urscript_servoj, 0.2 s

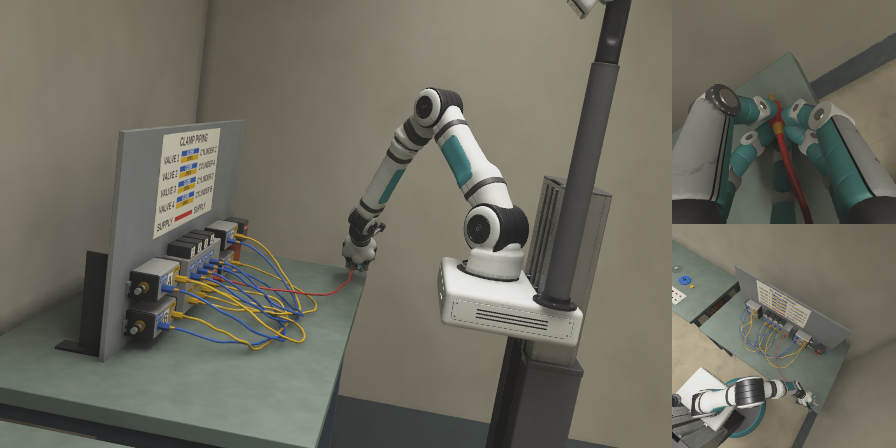R joints 47 39 113 -107 29 -40, 392 -524 38, 3 -70 -71, -3 71 -70, 7, tips 0 -23 144, 10 -5 145, 5 3 144, -4 4 145, -10 -4 146. Torso joints 702. Base. Camera 285 1620 565, 9 -98 -19, -98 -12 15
servoj([0.8198, 0.6813, 1.9770, -1.8652, 0.4999, -0.6926])
rq_move(243)
set_thumb([0.000, -0.023, 0.144])
set_index([0.010, -0.005, 0.145])
set_middle([0.005, 0.003, 0.144])
set_ring([-0.004, 0.004, 0.145])
set_little([-0.010, -0.004, 0.146])
set_torso([0.702])
set_base([0.000, 0.000, 0.0000])

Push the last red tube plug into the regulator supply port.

servoj([0.8033, 0.6636, 2.0059, -1.9440, 0.5584, -0.6041])
rq_move(224)
set_thumb([0.000, -0.007, 0.135])
set_index([-0.018, 0.007, 0.121])
set_middle([-0.014, -0.019, 0.121])
set_ring([0.013, -0.020, 0.120])
set_little([0.019, 0.006, 0.121])
